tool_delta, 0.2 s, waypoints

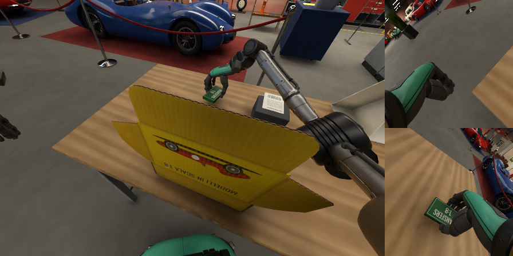R 113 361 528, -2 100 -3, -83 0 56, 52, tips 16 12 125, 21 79 126, 4 79 125, -13 78 122, -27 76 109. L -496 322 243, 2 100 2, 77 0 -64, 0, tips 13 -40 123, 21 -49 125, 4 -51 125, -12 -50 122, -28 -53 109. Base. Head -9 35. Camera 1192, 3 76 65, 100 -4 0

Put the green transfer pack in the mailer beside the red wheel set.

R502500461500500500486t499521497i500488499m500493499r500497499l500500500 L500500500t500496499i501499500m500500500r500499500l500499500 B499500500
